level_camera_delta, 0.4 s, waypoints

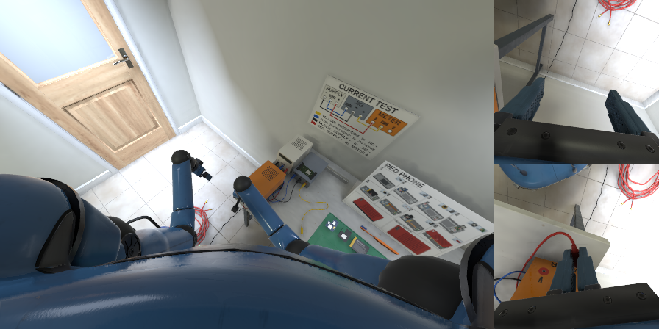R -13 842 302, 2 100 8, -97 0 25, 10. L -245 793 435, 14 97 21, -83 0 56, 94. Base. Camera 906, 0 85 53, 100 0 0

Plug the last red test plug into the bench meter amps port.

R492515538501551500490 L501500500500501500500 B500500499
